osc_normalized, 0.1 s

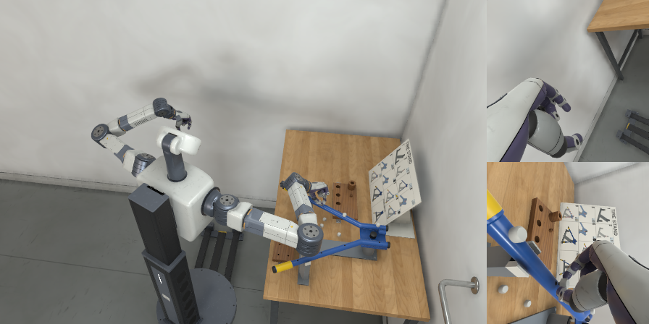R 481 -465 971, 1 -55 -83, 99 -9 7, 5, tips 15 33 124, 16 61 125, 7 45 63, -10 43 56, -22 42 51. L 441 321 1083, 0 0 -100, -99 15 0, 24, tips 15 -19 124, 15 -74 125, 6 -43 74, -10 -40 66, -21 -39 60. Base. Camera -718 -882 2425, 58 42 -70, 56 -83 -3

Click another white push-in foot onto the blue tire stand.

[0.005, 0.002, -0.018, 0.000, 0.000, 0.000, 1.00, 0.000, 0.000, 0.000, 0.000, 0.000, 0.000, 0.000, 0.000, 0.000, 0.000, 0.000, 0.000, 0.000, 0.000, 0.000, 0.000, 0.000, 0.000, 0.000, 0.000, 0.000, 0.49, 0.000, 0.000, 0.000, 0.000, 0.000, 0.000, 0.000, 0.000, 0.000, 0.000, 0.000, 0.000, 0.000, 0.000, 0.000, 0.000, 0.000, 0.000]
